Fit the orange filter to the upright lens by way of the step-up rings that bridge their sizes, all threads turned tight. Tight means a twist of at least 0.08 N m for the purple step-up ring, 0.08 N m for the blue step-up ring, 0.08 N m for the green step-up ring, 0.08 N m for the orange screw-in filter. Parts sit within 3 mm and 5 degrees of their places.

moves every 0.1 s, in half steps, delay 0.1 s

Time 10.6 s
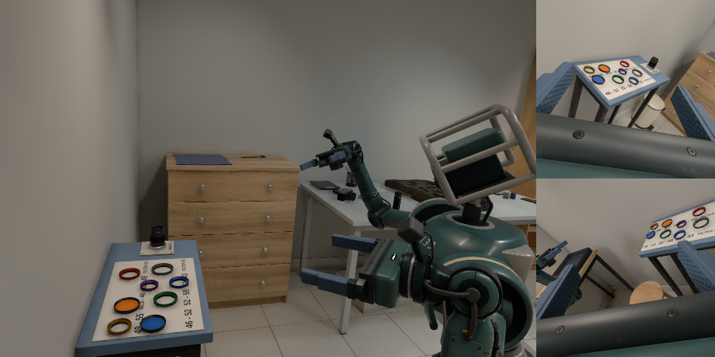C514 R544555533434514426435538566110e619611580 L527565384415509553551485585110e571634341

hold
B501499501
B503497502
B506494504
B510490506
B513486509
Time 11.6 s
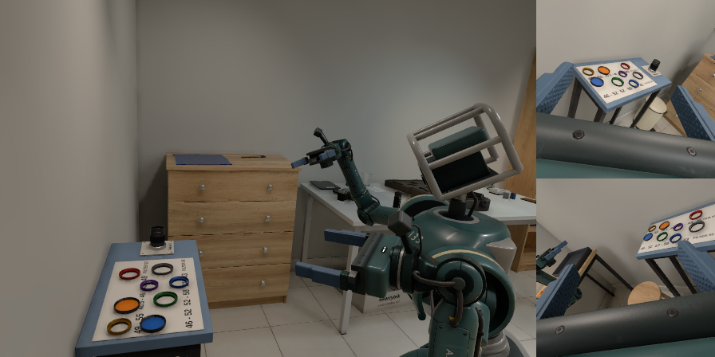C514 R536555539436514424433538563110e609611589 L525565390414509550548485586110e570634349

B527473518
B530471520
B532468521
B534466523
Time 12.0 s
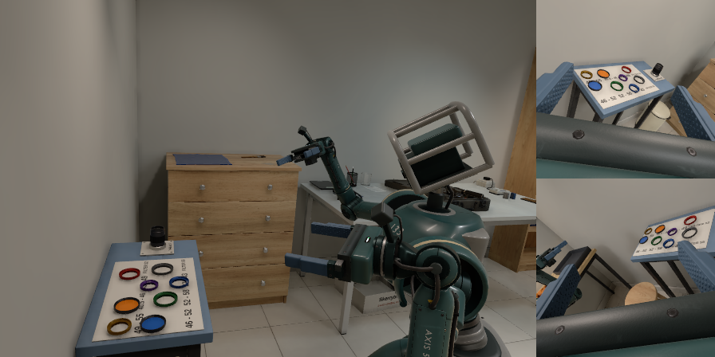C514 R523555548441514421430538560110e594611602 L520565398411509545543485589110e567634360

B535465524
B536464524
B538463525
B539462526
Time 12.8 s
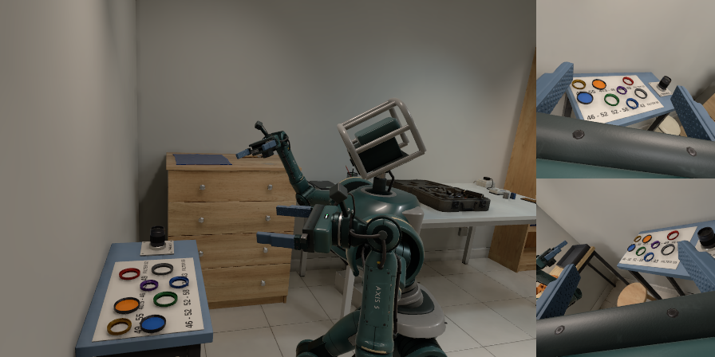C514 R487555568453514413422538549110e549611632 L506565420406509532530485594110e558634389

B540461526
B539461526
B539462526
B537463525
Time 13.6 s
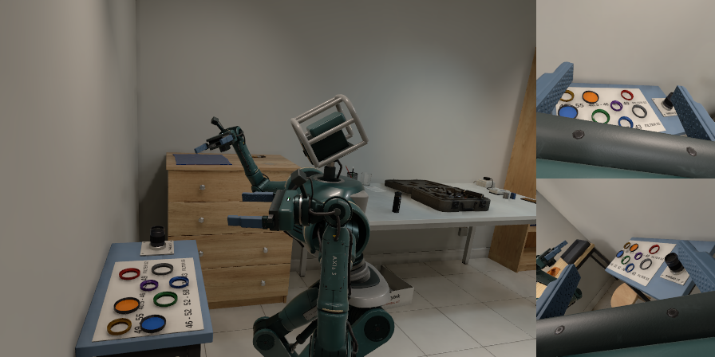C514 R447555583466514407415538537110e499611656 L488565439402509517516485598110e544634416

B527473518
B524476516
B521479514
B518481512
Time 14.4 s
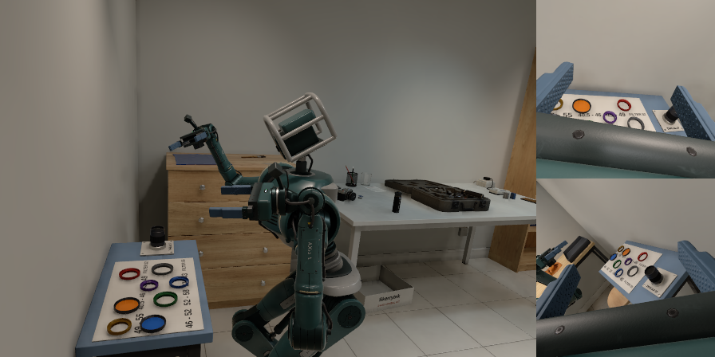C514 R424555590474514404412538529110e469611666 L476565449401509509508485599110e534634431

hold
hold
hold
hold
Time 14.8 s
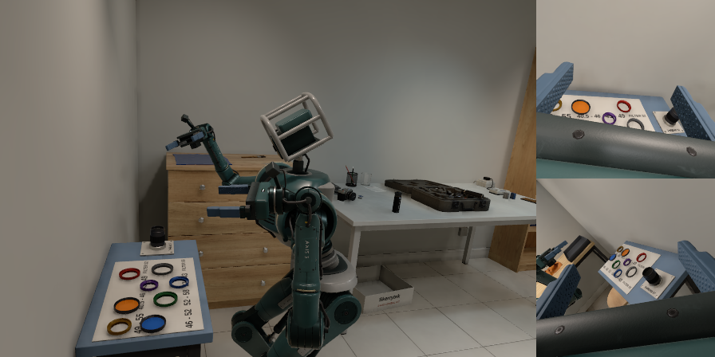C514 R421555590475514404412538529110e466611667 L475565450401509508507485599110e533634433

hold
R500498500 L500498500
R500486500e500486500 L500486500e500486500
R500470500e500470500 L500470500e500470500
R500456500e498456500 L500456500e500456498
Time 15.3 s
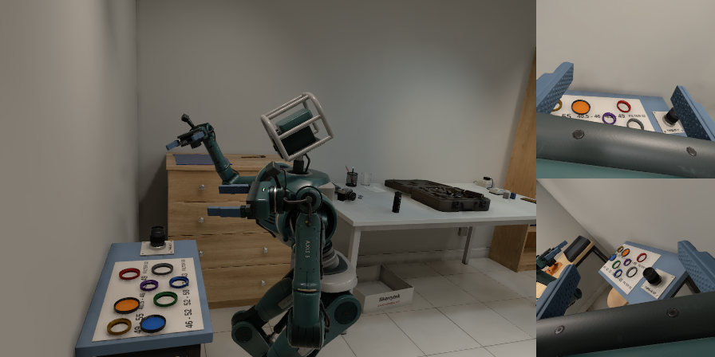C514 R421554590475514404412538529110e466610667 L475564450401509508507485599110e533633432

R500446500e494450497 L500448500e503446492
R500452500e496454498 L500452500e501452496
R500454500e500456500 L500454500e500454498
R500460500e502460500 L500460500e500460502
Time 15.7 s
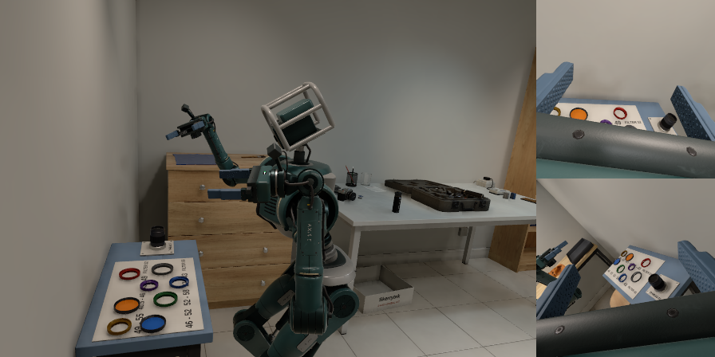C514 R421543590475514404412538529110e465600666 L475554450401509508507485599110e534623431

R500458500e500458500 L500458500e500458500
R500464500e504462502 L500464500e498464504
R500476500e508472503 L500476500e497478510
hold
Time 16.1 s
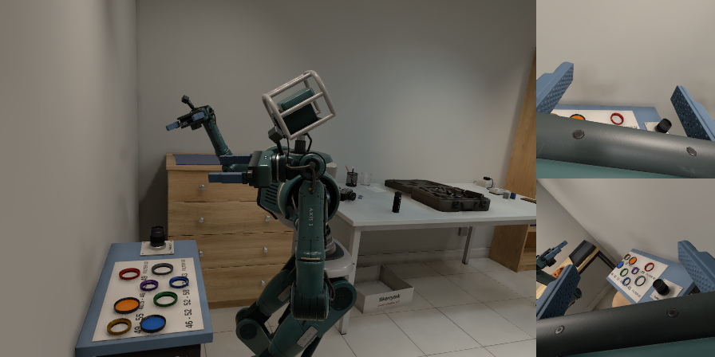C514 R421535590475514404412538529110e466592666 L475545450401509508507485599110e533614431

hold
hold
hold
hold
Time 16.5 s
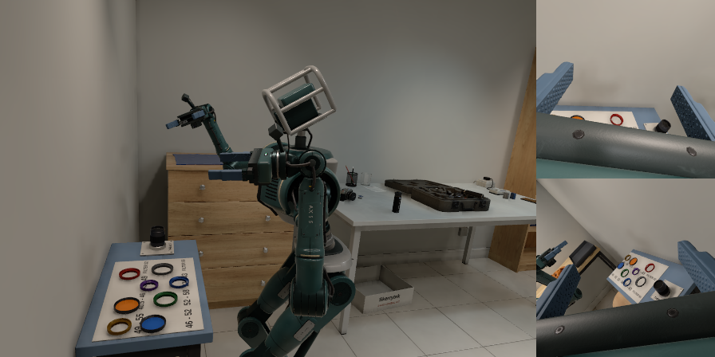C514 R421534590475514404412538529110e466590667 L475545450401509508507485599110e533614433

L488508502500500500460
L471520504500500500460
L447538505500500500460
L428554509502500498467
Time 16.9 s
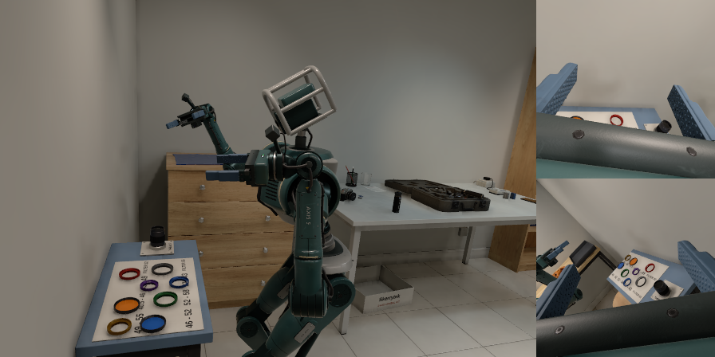C514 R421534590475514404412538529110e466590667 L472546451401509508507485599097e533615434

L418566510518498486500
L414574511540492473500
L414580509562484456500e485470478
L418586512578474443500e468448466
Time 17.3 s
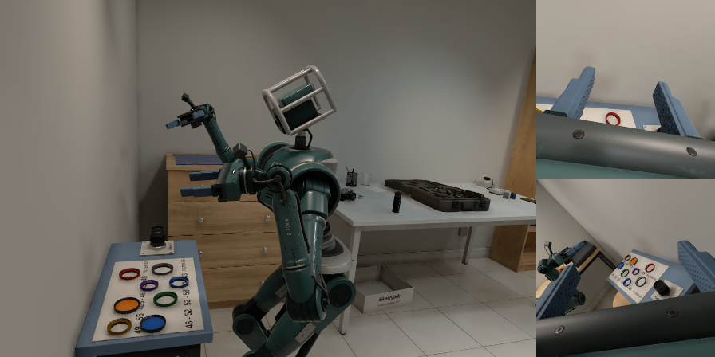C514 R421534590475514404412538529110e466590667 L455559452402518508503472596064e533620438

L422588512583462438500e454438464
L426590511581454436500e436444478
L430592509577444437500e418462498
L434594514571436436500e412470509
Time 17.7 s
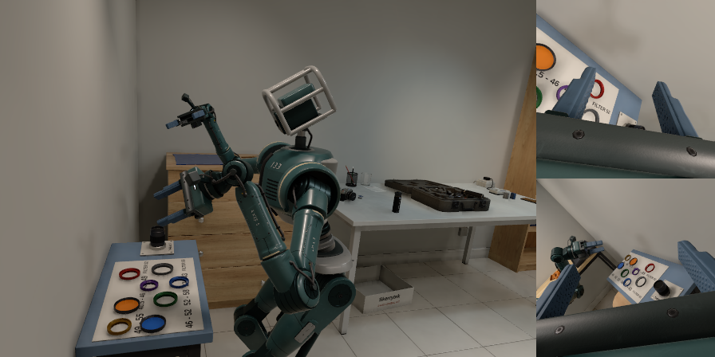C514 R421534590475514404412538529110e466590667 L440576455413549506468435569064e524610432

L443598517562430437500e422466510
L454602516554424438500e439456504
L472608517546416439500e452452500
L492606517538410440500e460452499
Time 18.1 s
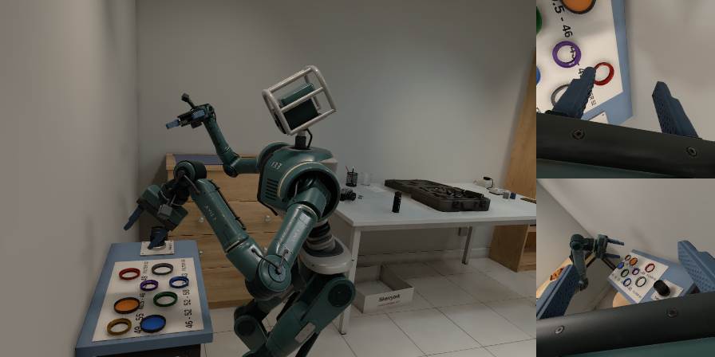C514 R421534590475514404412538529110e466590667 L426599458445583504417445499064e508603433

L515594512528408441500e466450498
L527576508519410444500e470448498
L528552504510422453500e471454502
L520534503503440464500e475464505
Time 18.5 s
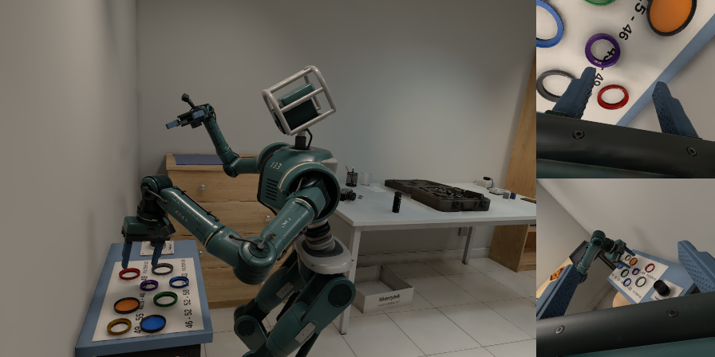C514 R421534590475514404412538529110e466590667 L427619461483599501424488436064e500593433

L510516501500466482500e483478504
Le494492501
hold
hold
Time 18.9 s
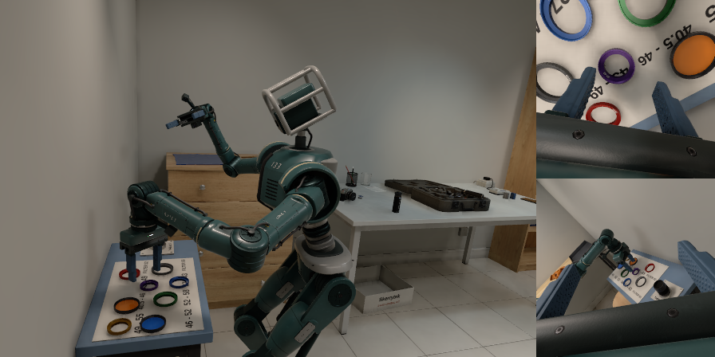C514 R421534590475514404412538529110e466590667 L430623461500600500445500417064e497588434

L505510507
L510520513
L510534513500500498500
L507540509
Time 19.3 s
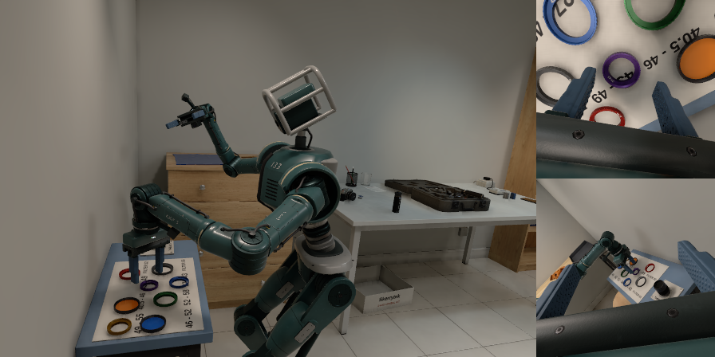C514 R421534590475514404412538529110e466590667 L431626463499600500444500417064e497589433

R500500500 L503536504
L502522502
L500510500
hold
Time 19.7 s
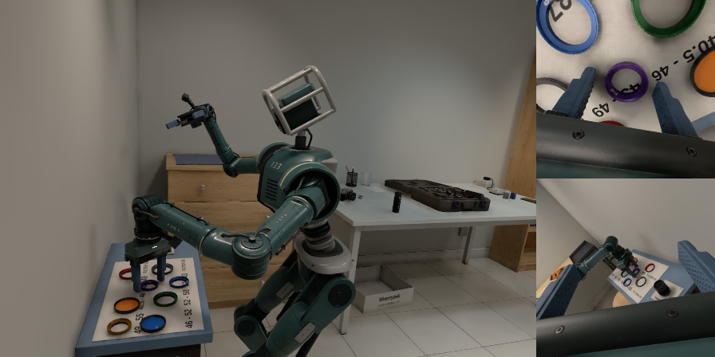C514 R421534590475514404412538529110e466590667 L432632464500600500445500417064e498591434

hold
hold
L500500500500500500479
hold
hold
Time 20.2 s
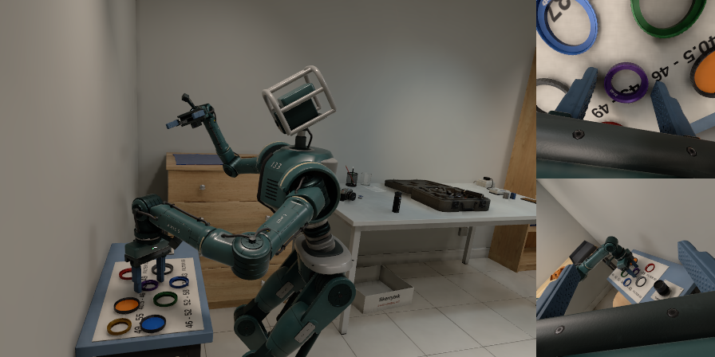C514 R421534590475514404412538529110e466590667 L431633464500600500444500417056e499592434

hold
hold
hold
L500500500500500500497
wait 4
L500484500500494500500
L500464502500484500500
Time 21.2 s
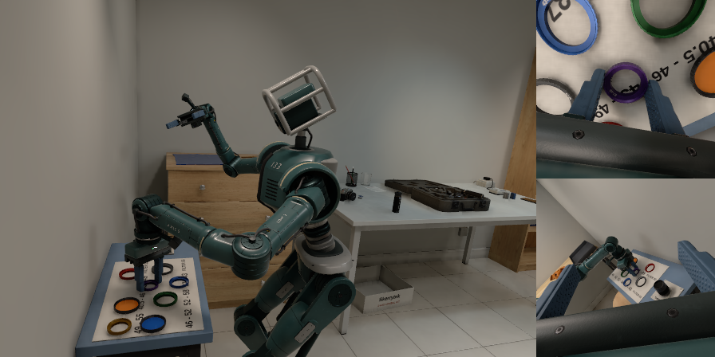C514 R421534590475514404412538529110e466590667 L432633464500600500444500417046e499592434

L501434508500460502500e488460496
L502412516498434500500e485432494
L500402534498416500500e478414499
L497408556500410500500e468410510
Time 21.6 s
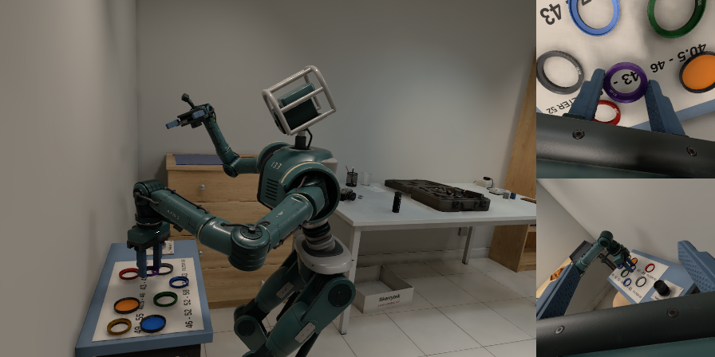C514 R421534590475514404412538529110e466590667 L432623465500600500463500407046e497584433

L490426579500408500500e458428527
L484444595500406500500e448436542
L479466604500406500500e443454551
L476476608500404500500e438470563
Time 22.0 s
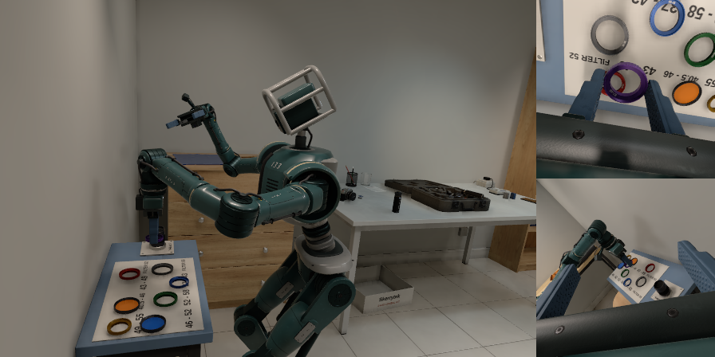C514 R421534590475514404412538529110e466590667 L430605478500600500526500403046e488568438

L474486610500408500500e437482571
L472494611500408502500e440488575
L470500609500406502500e446488578
L473508601500406502500e454490577
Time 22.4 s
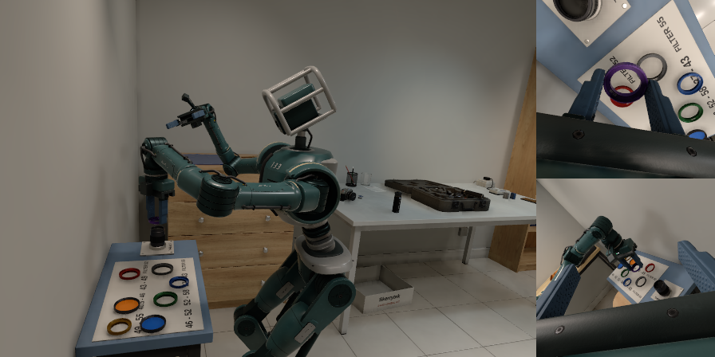C514 R421534590475514404412538529110e466590667 L425601501501600500581499441046e475563453

L477520586500408502500
L481530566500410502500
L489534537502424502500
L494528513502444502500
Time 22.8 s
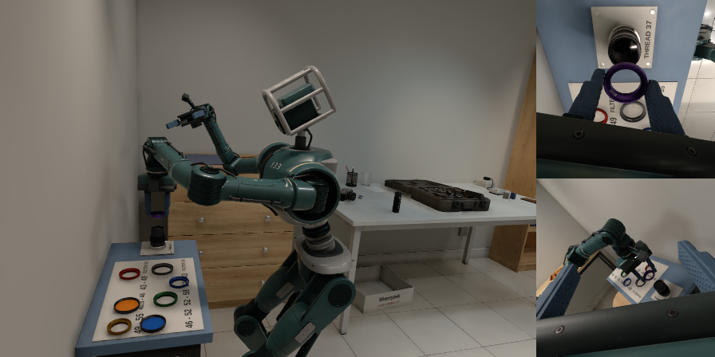C514 R421534590475514404412538529110e466590667 L420603521500600499600500504046e467562467

L498516502500470500500
L500504500500490500500
hold
hold
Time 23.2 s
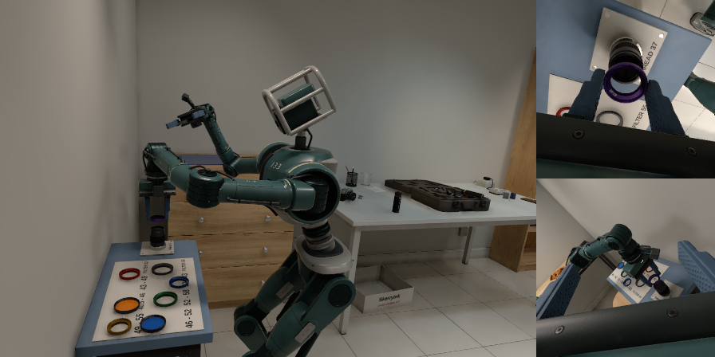C514 R421534590475514404412538529110e466590667 L418608525500600500593500538046e466564468

hold
L500500500
L500510500
L498524502
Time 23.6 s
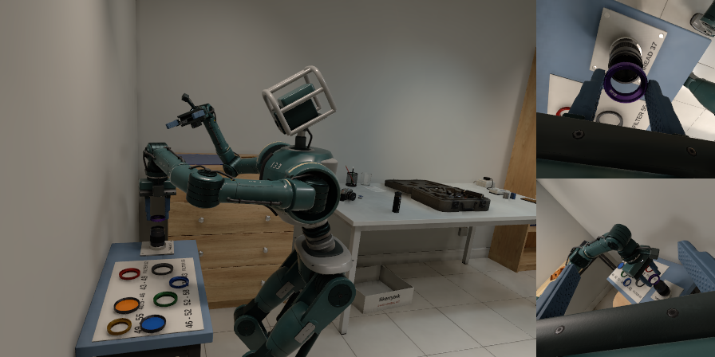C514 R421534590475514404412538529110e466590667 L418608525500600500593501538046e466564468

L498534502
L498532502
L500522500
hold
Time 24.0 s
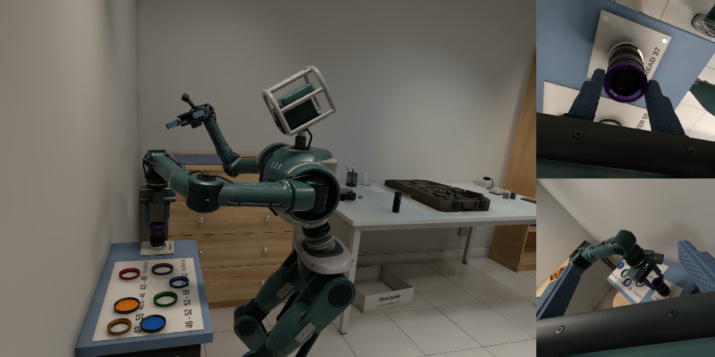C514 R421534590475514404412538529110e466590667 L418614525500600500593500538046e466567468

L500502500
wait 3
L500502500
L500504500500508500500
L500506500500522500500
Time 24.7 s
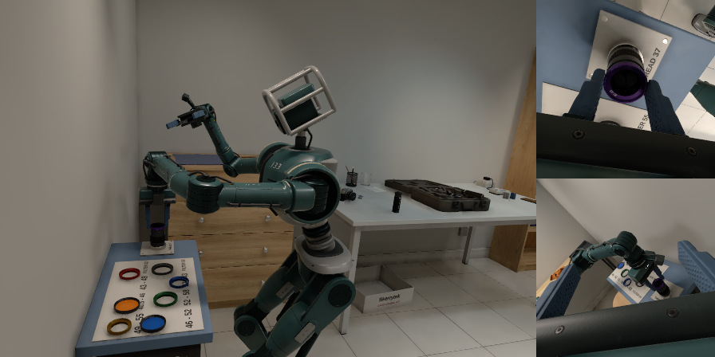C514 R421534590475514404412538529110e466590667 L418615525500600500593500537046e466568468

L500506500500546498500
L500504500500574498500
L500504500500592500500
L500504500500598500500
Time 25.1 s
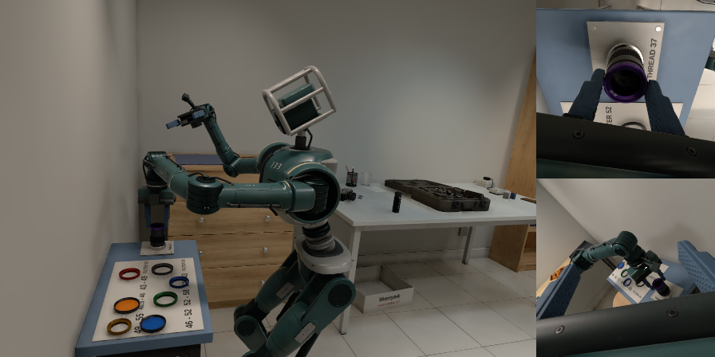C514 R421534590475514404412538529110e466590667 L418615525500600500600500498046e466569468

L500504500500600498500
L500504500500600498500
L500504500502600498500
L500504500502598498500
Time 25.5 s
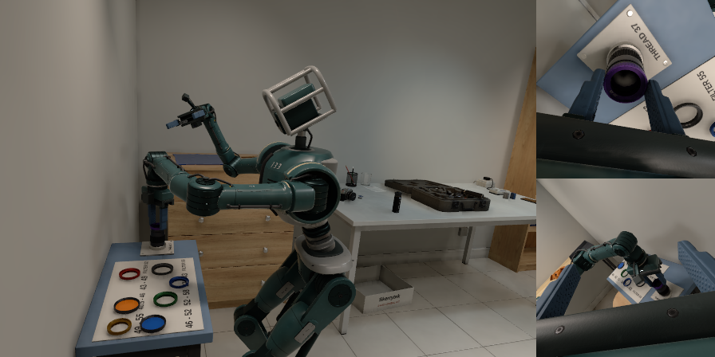C514 R421534590475514404412538529110e466590667 L418615525500600500575500434046e466570468

L498502500500598500500
L498502500500598500500
L498504500500598500500
L498504500500598500500
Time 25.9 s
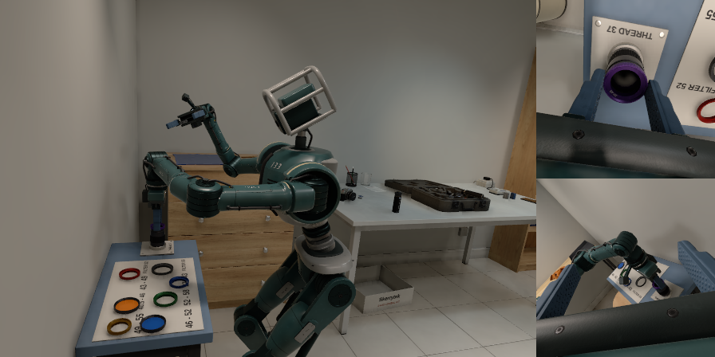C514 R421534590475514404412538529110e466590667 L418615525500600500522500402046e466571468

L498502500500598500500
L498502500500598500500
L498504500502600500500
L498502500502600498500
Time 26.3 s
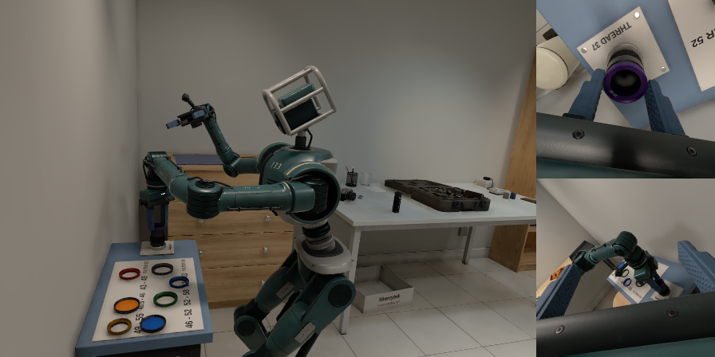C514 R421534590475514404412538529110e466590667 L418615525500600500446500416046e466571468

L500502500500600498500
L500502500500598500500
L500502500502598500500
L500502500500596500500
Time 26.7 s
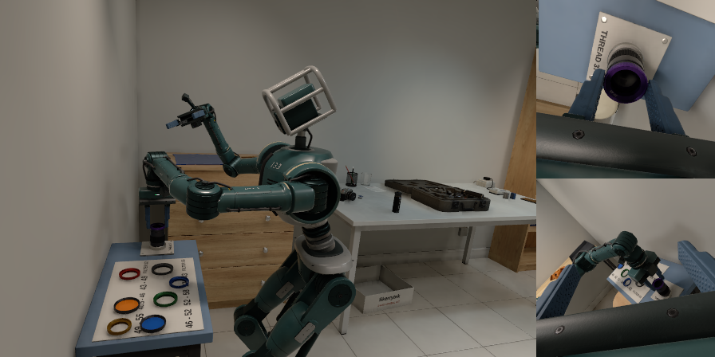C514 R421534590475514404412538529110e466590667 L418615525500600500404500473046e466572468

L500504500500596500500
L500502500500598500500
L500504500500600498500
L500504500500600498500
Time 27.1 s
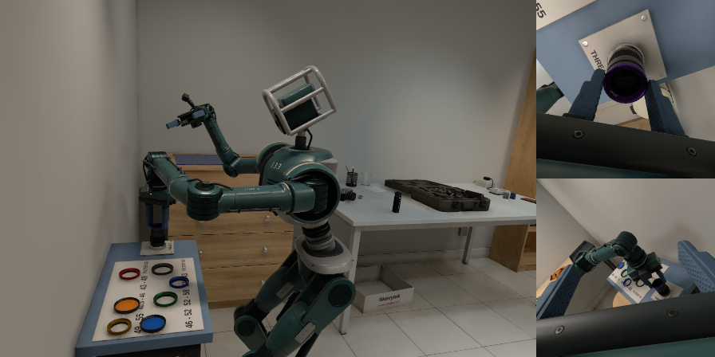C514 R421534590475514404412538529110e466590667 L418615525500600500409500541046e466573468

L500502500502598498500
L500502500502596500500
L500502500500598500500
L500504500500596500500
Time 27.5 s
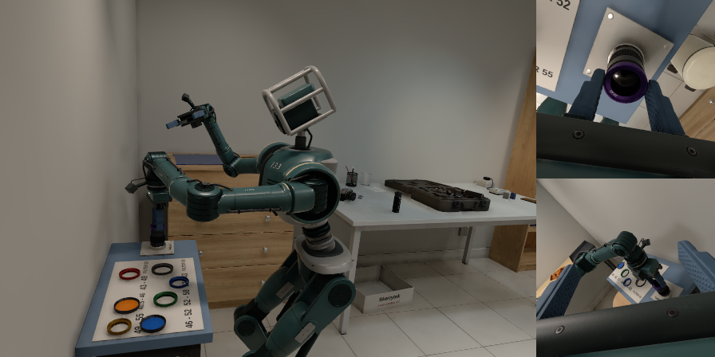C514 R421534590475514404412538529110e466590667 L418615525500600500458500591046e466573468

L500504500500598500500
L500502500500598498500
L500504500500600498500
L500504500502596500500
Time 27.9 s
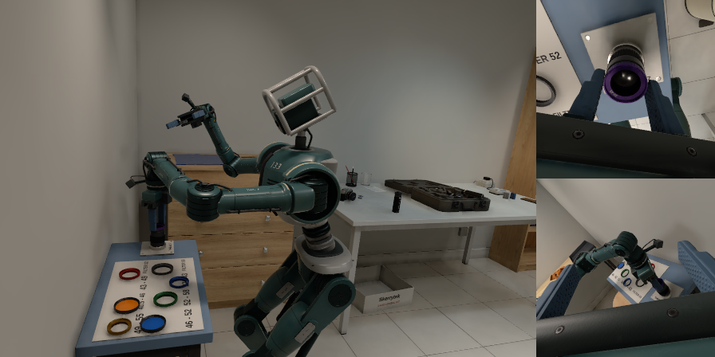C514 R421534590475514404412538529110e466590667 L418615525500600500528500596046e466573469

L500504500502582500500
L500504500500546500500
hold
L500504500500502498500
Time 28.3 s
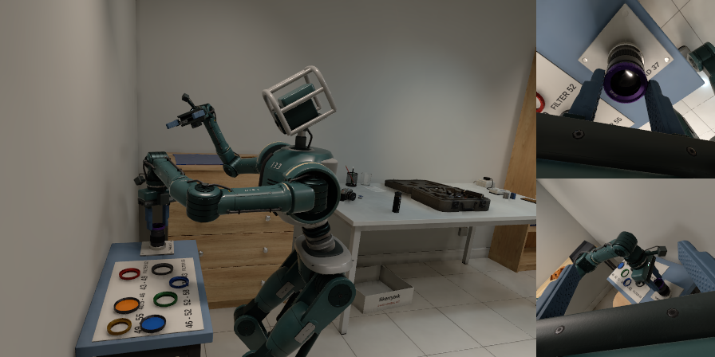C514 R421534590475514404412538529110e466590667 L418615525499600500568501573046e466574468

hold
hold
L500500500500500500500
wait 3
L500502500500488500509
